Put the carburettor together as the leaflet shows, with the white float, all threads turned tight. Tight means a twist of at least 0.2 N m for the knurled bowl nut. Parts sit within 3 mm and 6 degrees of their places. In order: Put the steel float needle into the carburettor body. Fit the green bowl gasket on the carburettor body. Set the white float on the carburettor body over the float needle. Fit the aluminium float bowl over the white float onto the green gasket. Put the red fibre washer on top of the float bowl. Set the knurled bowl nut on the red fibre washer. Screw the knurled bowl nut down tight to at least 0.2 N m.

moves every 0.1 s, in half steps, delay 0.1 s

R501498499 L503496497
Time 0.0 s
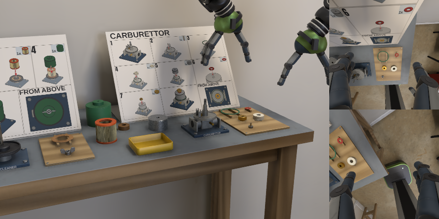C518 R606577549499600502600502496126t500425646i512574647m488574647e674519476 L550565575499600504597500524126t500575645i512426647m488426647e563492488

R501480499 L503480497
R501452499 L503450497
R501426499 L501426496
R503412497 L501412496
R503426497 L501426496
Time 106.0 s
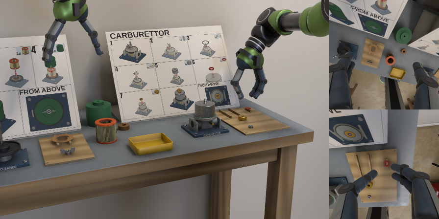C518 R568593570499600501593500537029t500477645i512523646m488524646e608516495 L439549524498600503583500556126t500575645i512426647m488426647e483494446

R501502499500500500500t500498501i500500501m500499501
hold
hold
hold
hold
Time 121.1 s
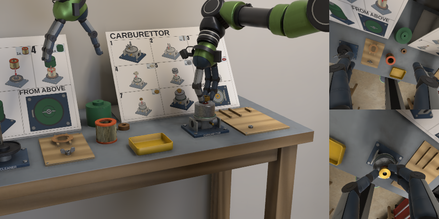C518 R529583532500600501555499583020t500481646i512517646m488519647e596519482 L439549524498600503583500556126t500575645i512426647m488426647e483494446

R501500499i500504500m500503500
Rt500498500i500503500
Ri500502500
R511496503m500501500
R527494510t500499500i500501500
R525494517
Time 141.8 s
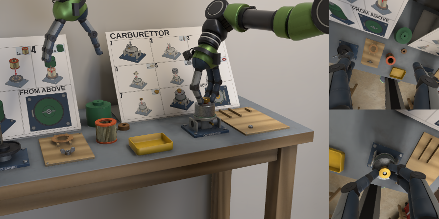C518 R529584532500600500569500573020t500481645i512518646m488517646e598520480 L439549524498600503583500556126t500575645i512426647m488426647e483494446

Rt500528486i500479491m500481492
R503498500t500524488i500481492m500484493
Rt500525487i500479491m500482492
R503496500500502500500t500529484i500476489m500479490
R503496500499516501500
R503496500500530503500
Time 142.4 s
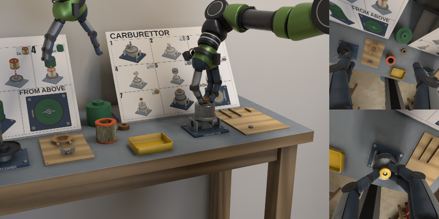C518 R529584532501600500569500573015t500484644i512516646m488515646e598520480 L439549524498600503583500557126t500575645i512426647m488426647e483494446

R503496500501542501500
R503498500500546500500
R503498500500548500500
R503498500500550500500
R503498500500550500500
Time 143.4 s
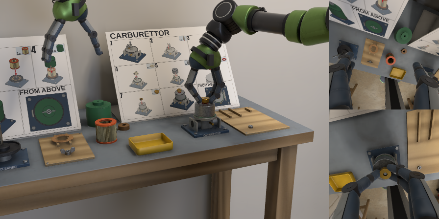C518 R528584532500600500596500529014t500484644i512514645m488516646e604523473 L439549524498600503583500556126t500575645i512426647m488426647e483494446

hold
hold
R503498497500502500500
R504498499500514500500
R504498499500526500500
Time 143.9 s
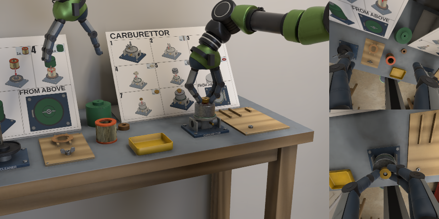C518 R528584532501600500594500535014t500484644i512515645m488516645e603522474 L439549524498600503583500556126t500575645i512426647m488426647e483494446

R504498499500536500500
R504498499500542500500
R503498497500544500500
R504498496500544500500i500481492m500476489
R504498496500544500500
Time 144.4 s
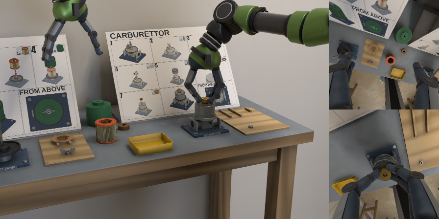C518 R529584533501600499600499510013t500484644i512512644m488517646e605523471 L439549524498600503583500556126t500575645i512426647m488426647e483494446

R503498494500544500500i500484493m500474489
R503498494500542500500
R503498492499540501500i500487494m500473488
R503498492499532501500t500527486m500472487
R502498490500524500500
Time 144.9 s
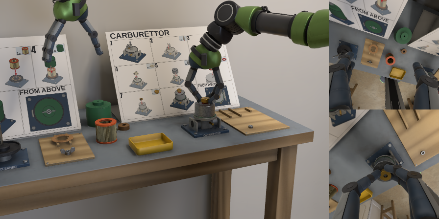C518 R529584533500600499598500481011t500485644i512508644m488519646e607524469 L439549524498600503583500556126t500575645i512426647m488426647e483494446

hold
Ri500491495m500471486
hold
hold
R501498496500500500500
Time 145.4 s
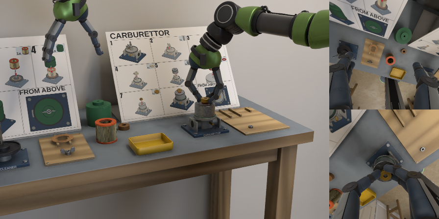C518 R529584534501600500597499474011t500485643i512508644m488519646e607524468 L439549524498600503583500556126t500575645i512426647m488426647e483494446

hold
hold
hold
R501498499500500500500i500492496m500470485
hold
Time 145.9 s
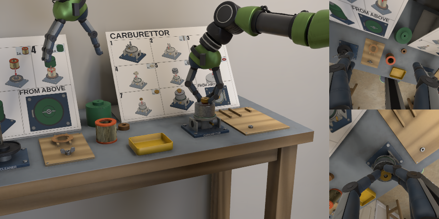C518 R529584534501600500597499474010t500485643i512507644m488519646e607524468 L439549524498600503583500556126t500575645i512426647m488426647e483494446

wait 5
Ri500493497m500469484
hold
Rt500515494i500496499m500482493
Rt500501500i500499500m500498500
Rt500499500i500501500m500501500
Rt500498500i500502499m500502500
Rt500497500i500503500m500503500
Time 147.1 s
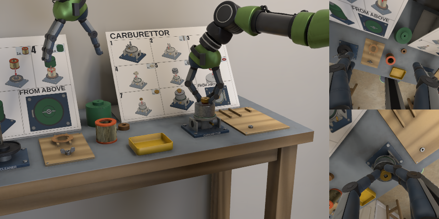C518 R529584534501600500597499475014t500483644i512509644m488521647e607524468 L439549524498600503583500556126t500575645i512426647m488426647e483494446

Ri500503500
Ri500503500m500502500
Ri500503500m500502500
Rm500501500
hold
R501490496t500493500i500513501m500506500
R501472493500502503500t500489501i500520502m500508500
R506454486t500490501i500516502m500505500
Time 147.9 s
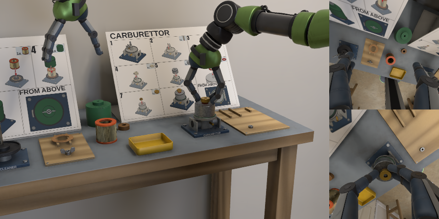C518 R529584533501600500597499474028t500477644i512519645m488527647e607524468 L439549524498600503583500556126t500575645i512426647m488426647e483494446

R514444480503502506500t500494501i500507501
R529442472508500511500
R547446459514500517500t500498500
R561452448520500523500
R570454440522500526500
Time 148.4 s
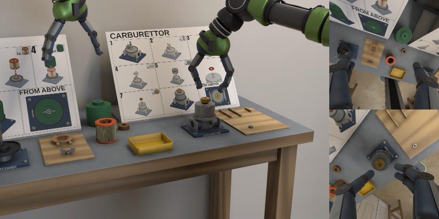C518 R533573529493600504596507474044t500469645i512530646m488530647e613526462 L439549524498600503583500556126t500575645i512426647m488426647e483494446

R573456437524500527500
R573454437524500527500
R563462447521500524500
R541474465
hold
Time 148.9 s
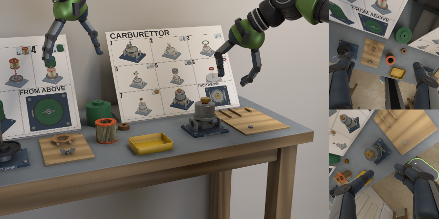C518 R547564517475595520593529477045t500468645i512530646m488530647e634524440 L439549524498600503583500556126t500575645i512426647m488426647e483494446

hold
hold
hold
hold
hold
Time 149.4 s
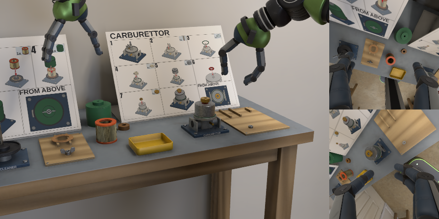C518 R548563516474594521592531477045t500468645i512530646m488530647e637523436 L439549524498600503583500556126t500575645i512426647m488426647e483494446

hold
hold
hold
hold
hold
hold
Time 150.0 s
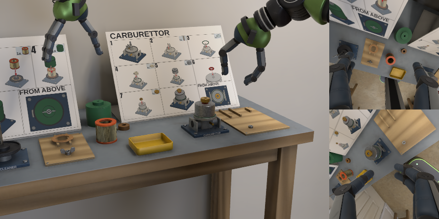C518 R548563516474594521592531477045t500468645i512530646m488530647e637523436 L439549524498600503583500556126t500575645i512426647m488426647e483494446

hold
hold
hold
hold
hold
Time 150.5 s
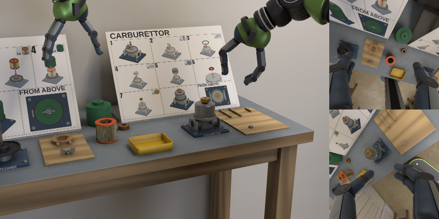C518 R548563516474594521592531477045t500468645i512530646m488530647e637523436 L439549524498600503583500556126t500575645i512426647m488426647e483494446

done
